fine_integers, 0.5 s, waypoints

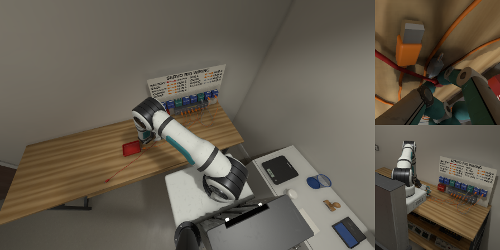R 600 189 20, 47 -43 -77, 57 -52 64, 36, tips 0 28 100, 12 -2 145, 16 20 108, -16 19 107, -11 -2 145. Camera 11 166 949, 53 -19 -83, -33 -95 0
60024,18904,1991,22717,10021,3598,3636,0,2820,9974,1187,-199,14507,1592,1989,10767,-1561,1934,10678,-1131,-187,14466

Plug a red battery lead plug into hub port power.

60395,17902,5421,22372,10386,3826,3649,0,2822,9966,26,-56,13907,1610,2076,10731,-1567,1946,10694,-81,-102,13865
